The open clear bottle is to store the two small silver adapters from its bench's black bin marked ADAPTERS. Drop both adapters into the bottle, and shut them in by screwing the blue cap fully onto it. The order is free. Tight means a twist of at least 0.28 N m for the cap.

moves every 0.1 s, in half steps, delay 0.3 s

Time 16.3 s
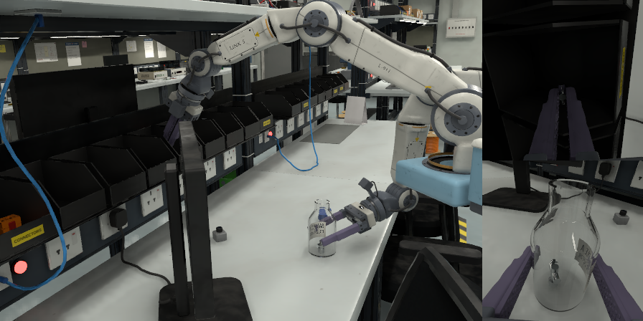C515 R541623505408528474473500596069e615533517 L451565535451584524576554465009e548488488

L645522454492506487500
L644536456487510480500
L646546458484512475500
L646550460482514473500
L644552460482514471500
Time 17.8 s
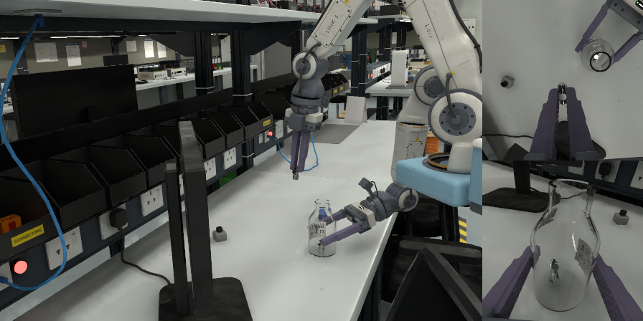C515 R541623505408528474473500596069e615533517 L537584509492600505580510440009e580465478

hold
hold
hold
hold
L500516500
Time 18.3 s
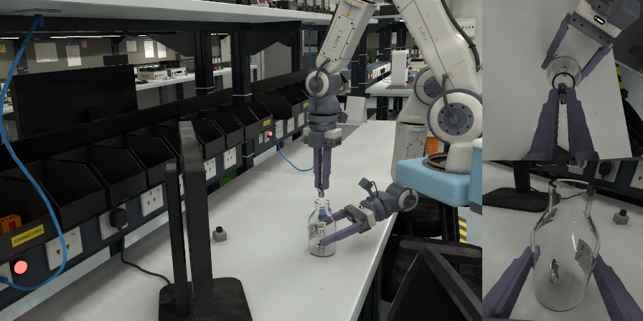C515 R541623505408528474473500596069e615533517 L546592507499600500578501437009e577467482

L500532500500500498500
L500542500
L500540500
L500528500
L500516498500500500515
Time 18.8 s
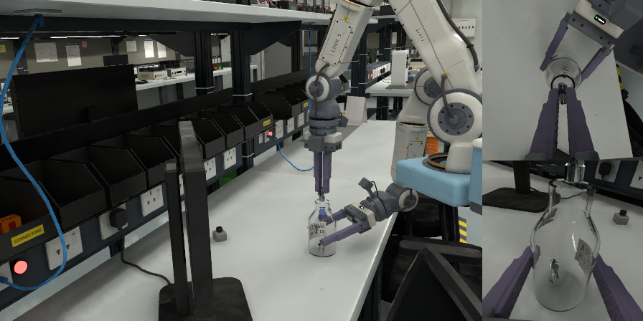C515 R541623505408528474473500596069e615533517 L546596507500600500578500437009e574469484

hold
hold
L500500500
hold
hold
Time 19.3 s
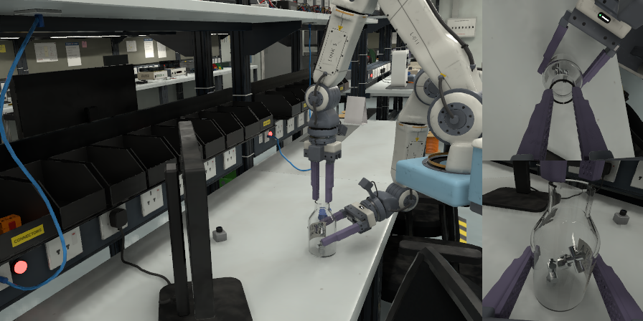C515 R541623505408528474473500596069e615533517 L546600506500600500578500437024e571470486

L504484515500498500505
L507476535500496500516
L513488571500492502500
L519514600500488500511
L525534623500486500500
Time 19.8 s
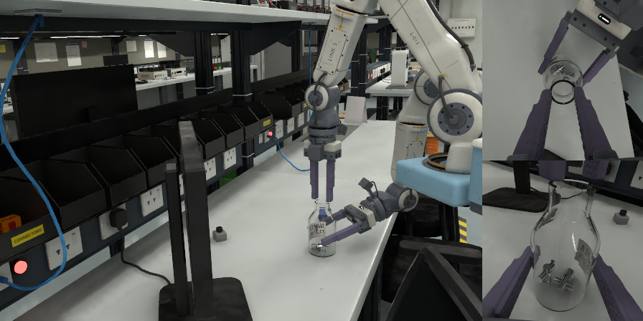C515 R541623505408528474473500596069e615533517 L547598508500600500578500438040e573470486

L528544634500484500511
L530546636500484500500
L530548636500484500506
L527548638502484500500
L528550636502484500500
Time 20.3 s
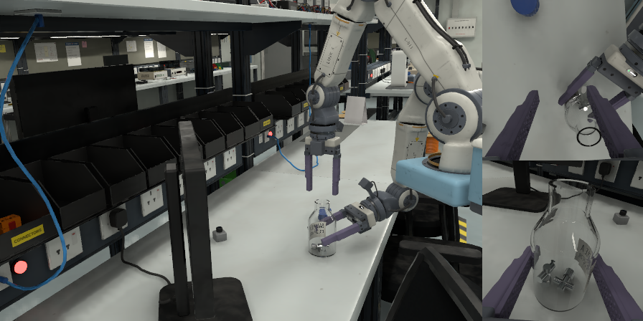C515 R541623505408528474473500596069e615533517 L551604532500600499584500446062e574477502

L525564623502484500500
L523576603502486500500
L514578567502490500500
L507568535502494500500
L502546514
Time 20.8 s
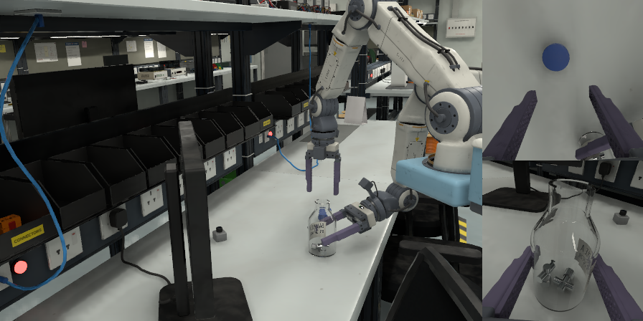C515 R541623505408528474473500596069e615533517 L556615558500600499589500455068e575492519

hold
hold
hold
hold
L504518501
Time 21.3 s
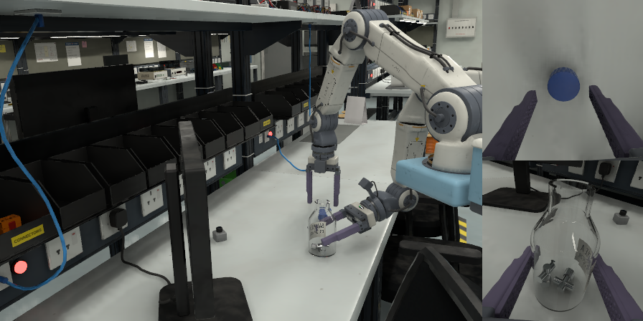C515 R541623505408528474473500596069e615533517 L557625562500600500591500458068e574500525

L506538501
L506552501
L504550503
L502536502
hold
hold
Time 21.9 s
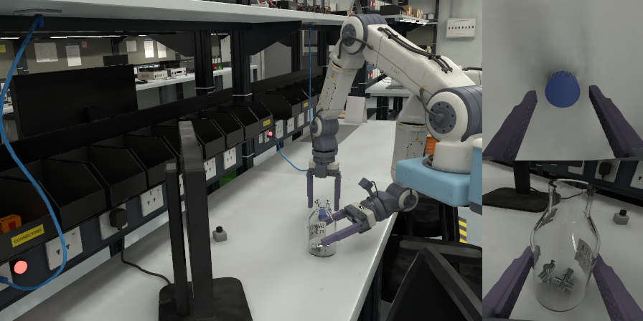C515 R541623505408528474473500596069e615533517 L558630562500600500591500458068e574505527

hold
hold
L500498498500500500460
L500498498500500500460
L500498500500500500460
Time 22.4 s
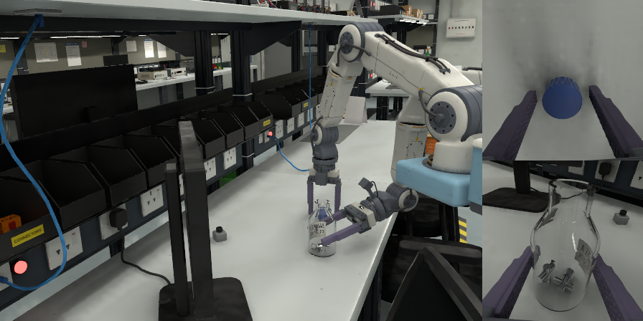C515 R541623505408528474473500596069e615533517 L558634563500600500591500458068e573507528

L500500500500500500490
L500500500500500500490
L500500500500500500490
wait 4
L500476500500496500500
L500452498500492500500
L498422490500480500500
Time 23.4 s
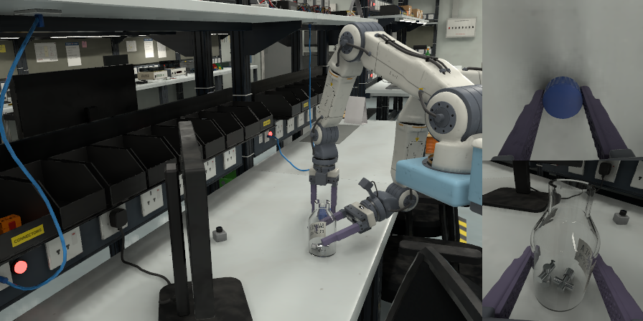C515 R541623505408528474473500596069e615533517 L558634563500600500591500458046e573507528

L495408477500468498500
L491406454500458498500
L488416435500454500500
L485430417498452500500
L482442408498452500500
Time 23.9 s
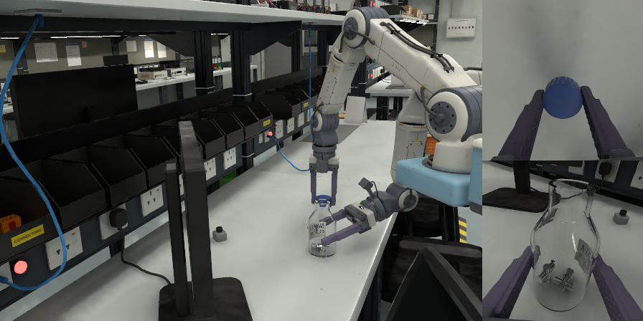C515 R541623505408528474473500596069e615533517 L557620560500600501596500472046e575495522

L480446404498454500500
L480444406498454500500
L483440410498454500500
L483436414498452500500
L485434417500452500500
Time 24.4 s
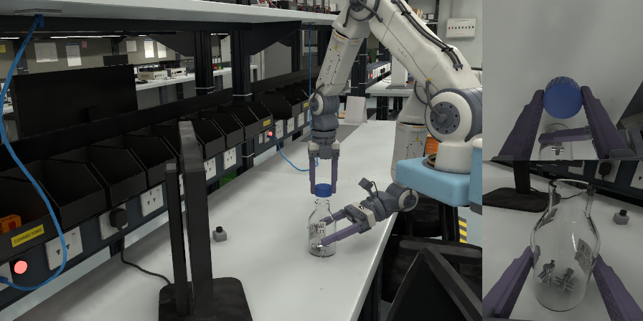C515 R541623505408528474473500596069e615533517 L553607542500600500600500504046e574481508

L484434419500452500500
L485440417500454500500
L485450415498454500500
L483462412498454500500
L483474412498458500500
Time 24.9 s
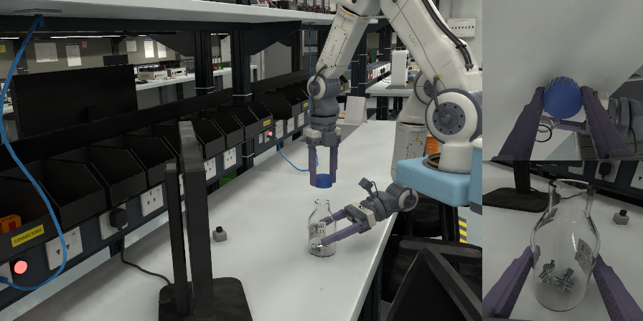C515 R541623505408528474473500596069e615533517 L550594525500600501593500537046e577470492

L486486423498466500500
L489494440500478500500
L494498463
hold
hold
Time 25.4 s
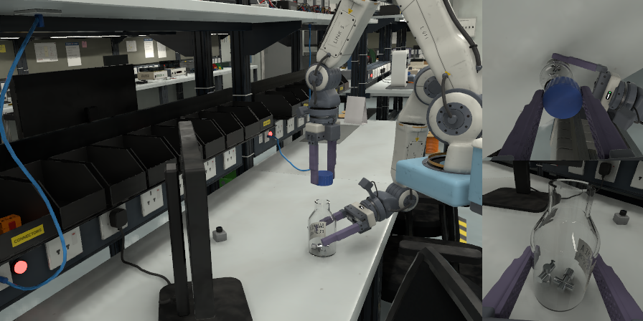C515 R541623505408528474473500596069e615533517 L547589509500600500580499560046e579466481

hold
hold
L498518502
L498538502498500502500
L498556502
L500560502
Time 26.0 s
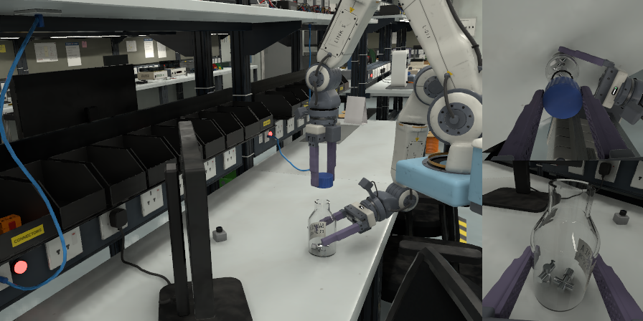C515 R541623505408528474473500596069e615533517 L546589506500600500579500562046e579465480

L500554500
L500546500
L500538500
L500532500
L500522500
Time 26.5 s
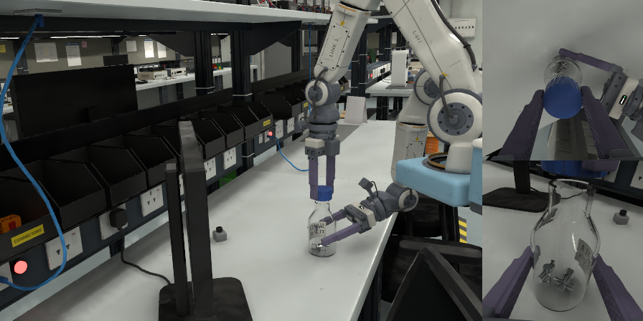C515 R541623505408528474473500596069e615533517 L546599507500600499579501562046e571471487

hold
hold
hold
L498506500500546500504
L498506500500592500500
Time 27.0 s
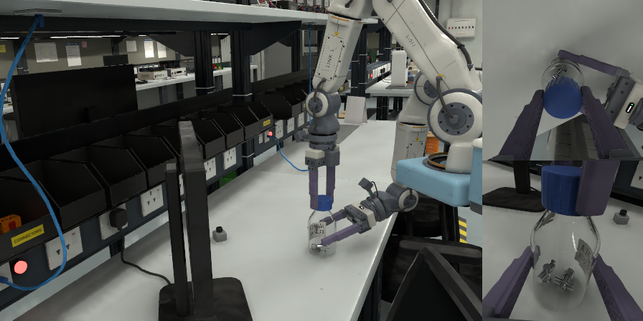C515 R541623505408528474473500596069e615533517 L546604507500600499579501562046e569473489

L498506500500628500500
L498506500500642500500
L498506500500648500500
L498506500500650500500
L498506500500652500500
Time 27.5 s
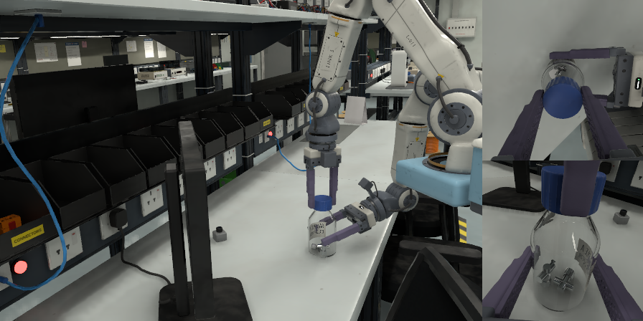C515 R541623505408529475473500596069e615533517 L546604507500600500600500509046e569473489

L498506500500652500500
L498506500500650500500
L498506500500650502500
L498506500500650502500
L498504500500652502500
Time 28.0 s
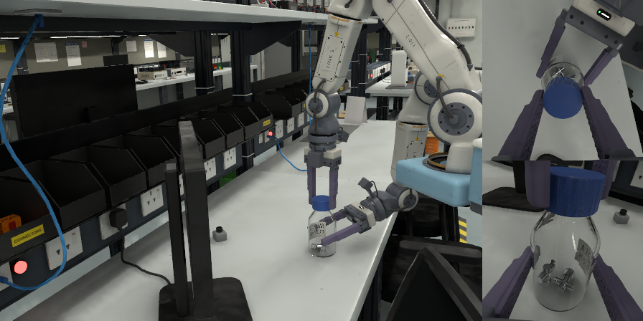C515 R541623505408529475473500596069e615533517 L546604507500600500559500419046e569473489

L496504501498652502500
L496504501498652502500
L496504501500650502500
L498504502500650502500
L498504502500650502500
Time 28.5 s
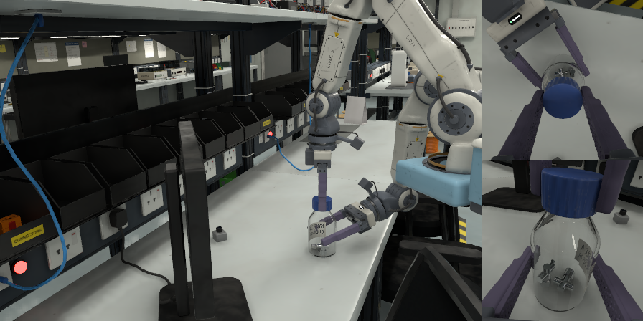C515 R541623505408528475474501596069e615533517 L546604507500600500460500408046e569473489

L498504502500652502500
L498502502500652502500
L498502502500652502500
L498502502500650502500
L498502502500650500500
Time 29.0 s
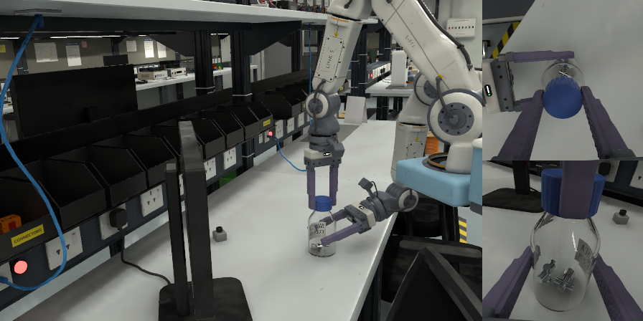C515 R541623505407528475474500596069e615534517 L546604507500600500401500488046e568473489

L498502502500650500500
L498502502500652500500
L498502500502652500500
L500502500502652500500
L500500500502650500500
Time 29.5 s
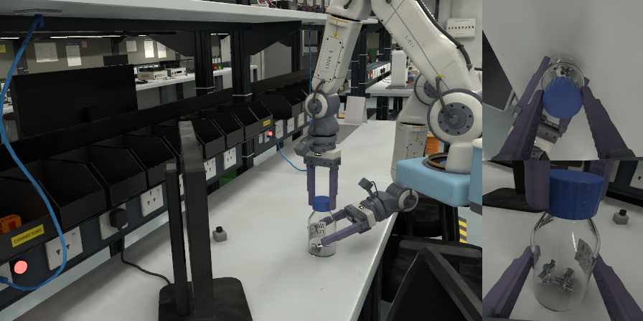C515 R541623505407528475474500596069e615533517 L546604507500600499439501579046e568473489

L500500502500642502500
L500500502500604502500
L500500502500560500500
hold
hold
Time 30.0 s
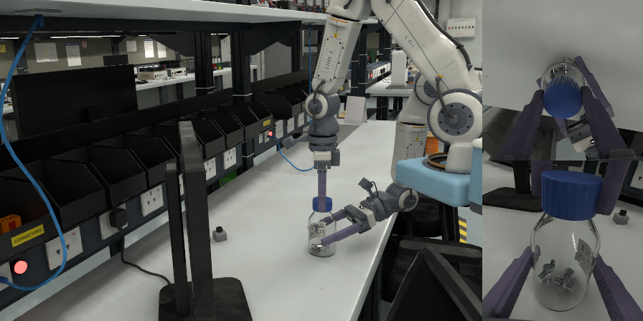C515 R541623505407528475473500596069e615533517 L546605507500600499532501595046e568473489

hold
hold
hold
L500500500502500500511
hold
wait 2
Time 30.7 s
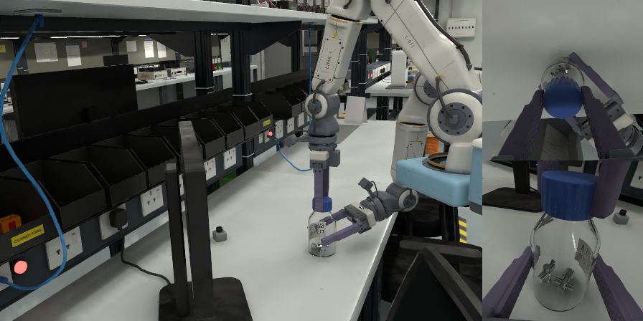C515 R541623505408528475473500596069e615533517 L546605507500600499542501591046e568473489

L500498500500476500500
L500498500500432500500
L500498500500392500500
L500500500500368500500
L500500500500358500500
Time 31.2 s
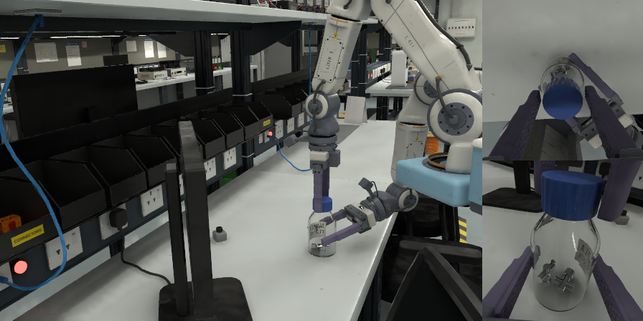C515 R541623505408528474473500596069e615533517 L546605507500600500536500593057e568473489

L500500500500356500500
L500500500500354500500
L500500500500354500500
L500500498500354500500
L500500498500354500500
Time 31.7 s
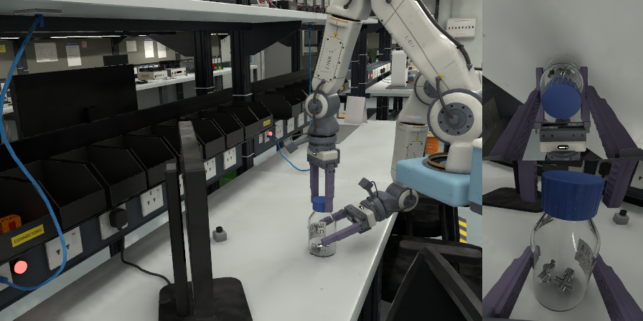C515 R541623505408528474473500596069e615533517 L546604507500600500448500586057e568473489

L500500500500354500500
L500500500500354500500
L500500500500378500500
L502500500500422500500
L502500500500462500500
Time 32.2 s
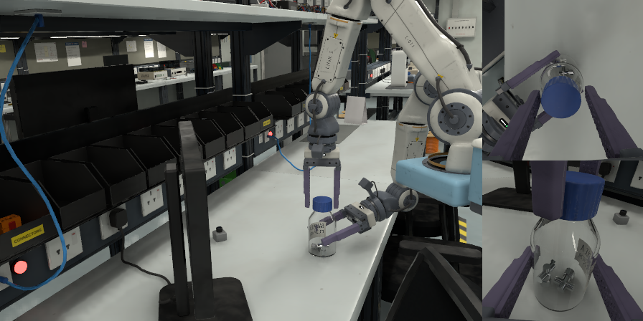C515 R541623505408528474473500596069e615533517 L546605507500600500400500501057e568473489

hold
L500498500500496500493
hold
L500498500500500500493
L500500500500500500493
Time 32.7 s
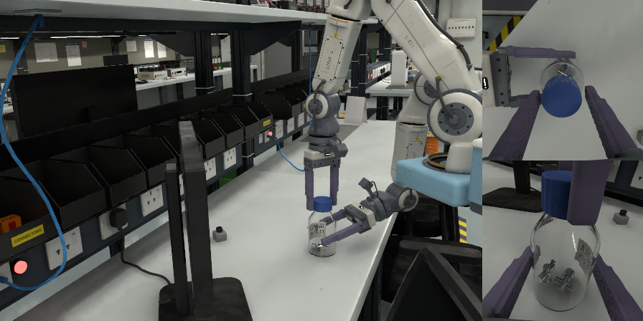C515 R541623505408528474473500596069e615533517 L546605507500600500409500458057e568473489

L500500500500500500493
hold
L500500500500508500493
L500502500500524500504
L500502500500550500500
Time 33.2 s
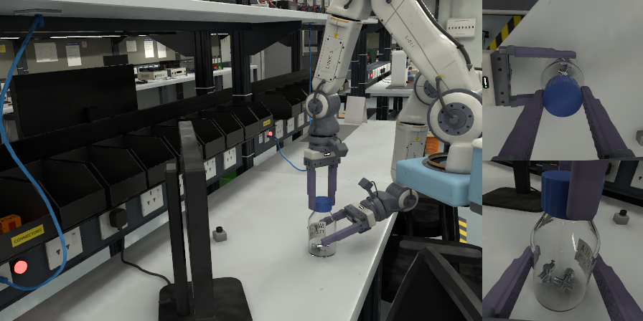C515 R541623505408528474473500596069e615533517 L546604507500600500410500457046e568473489

L500502500500580500500
L500502500500604500500
L500502500500618500500
L500502498500622500500
L498502498500624500500
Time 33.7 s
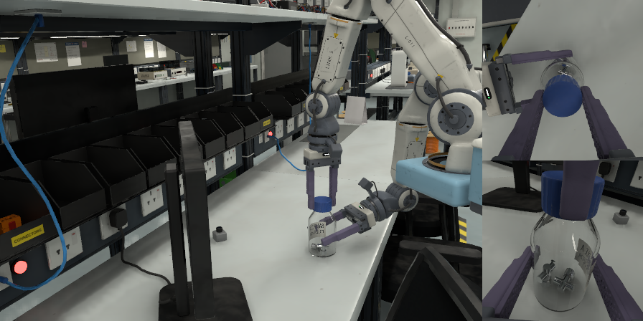C515 R541623505408528475474500596069e615533517 L546604507500600500401500485046e568473489

L498502498498624502500
L498502500498626502500
L498502500498626502500
L498502500500626500500
L498502500500606500500
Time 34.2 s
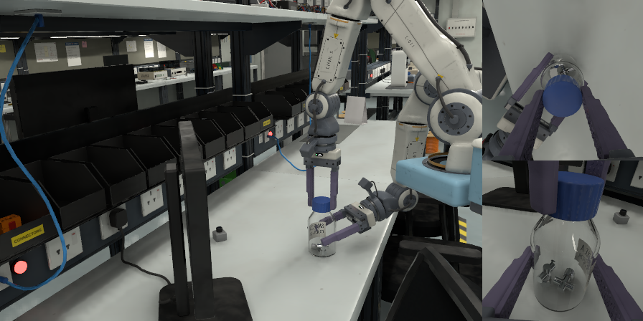C515 R541623505408529475473500596069e615533517 L546605507500600500423500564046e568473489

L500502500500570500500
hold
hold
L500500500
hold
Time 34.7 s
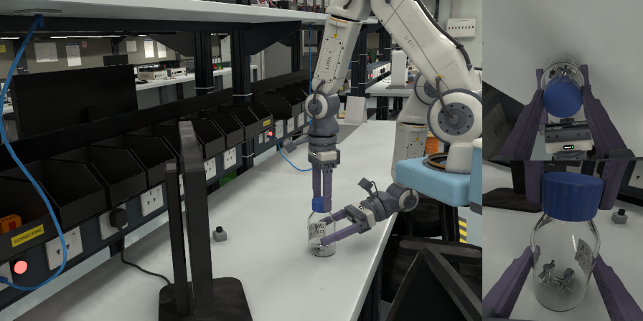C515 R541623505407528476475500597069e614533516 L546605507500600500481500598046e568473489

R502498498500496500511 L500500500500506500518
hold
R502500500
hold
R504502501 L500498500
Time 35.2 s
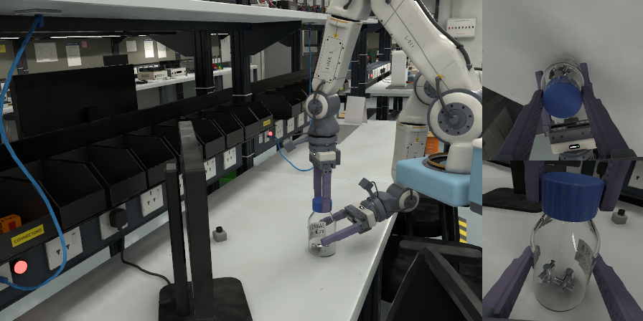C515 R541623505407528475474500597080e615533516 L546605507500600500485500599064e568473489

R519500505 L500482500
R543498511 L500460500
R574492520 L505430497
R597488527 L511410492
R611480529 L525404480
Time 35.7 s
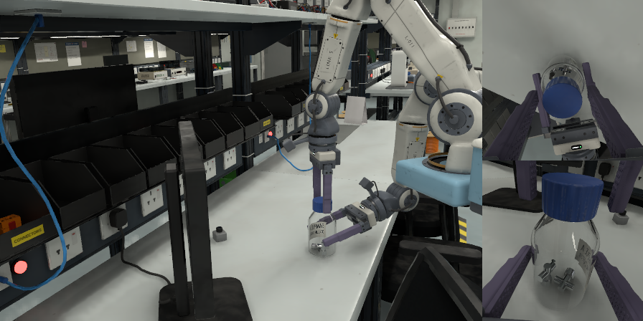C515 R543623506408528474473500596080e615533518 L546604507500600500486500599064e570472488

R609476529 L539414470
R591476524 L541434468
R566480516 L537456471
R539488508 L523476481
hold
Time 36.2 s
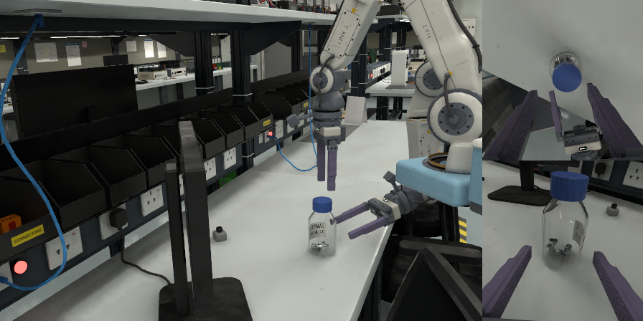C515 R563620511408528475474500596080e621528529 L550587504500600500486500599064e585463476

hold
R502498502
hold
hold
hold
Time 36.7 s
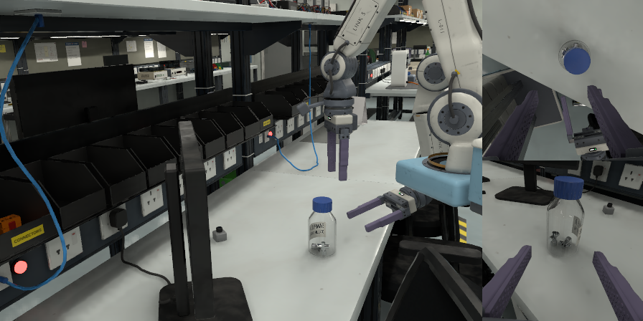C515 R569618513408528475473500596080e623527532 L554583501500600500486500599064e589461472

hold
hold
hold
hold
hold
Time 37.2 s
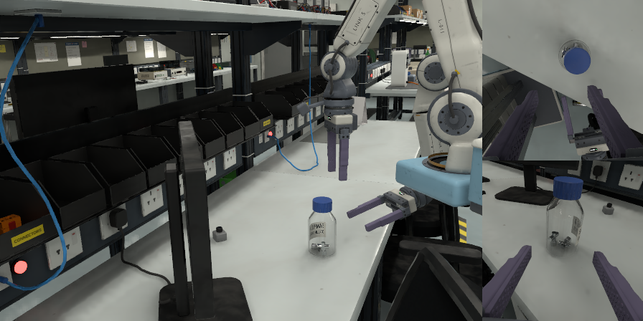C515 R569618513408528475473500596080e623527532 L554583501500600500486500599064e589461472

hold
hold
hold
hold
hold
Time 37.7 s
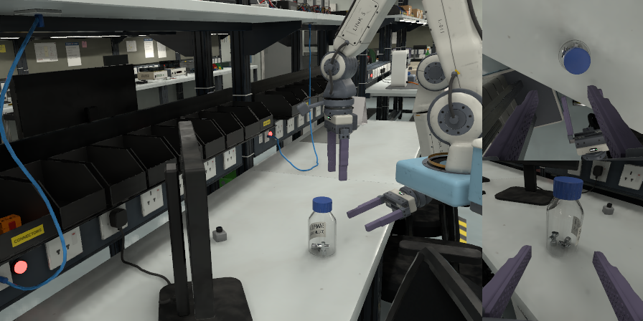C515 R569618513408528474473500596080e623527532 L554583501500600500486500599064e589461472

done
